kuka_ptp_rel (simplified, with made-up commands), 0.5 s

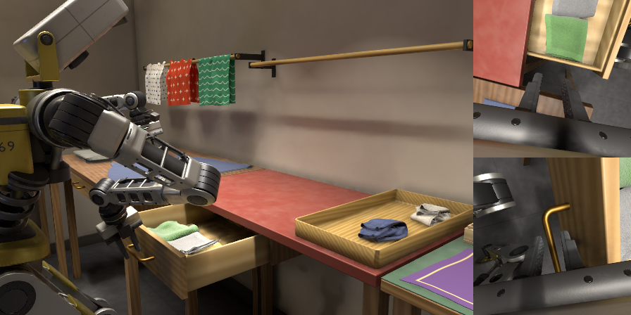R joints 58 12 -116 124 25 -89 35, 229 10 669, 34 12 -93, 94 -5 34, 27. L joints 84 63 -78 118 90 -81 -40, 416 209 892, 15 -22 -96, -98 7 -17, 30. Torso joints 317. Base. Camera -186 -989 1130, 62 76 -18, 77 -64 -2

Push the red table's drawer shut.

R: PTP_REL {A1 -0.36, A2 -0.09, A3 -0.22, A4 -0.99, A5 -0.39, A6 0.69, A7 -0.24}
R: GRIP(21.6)
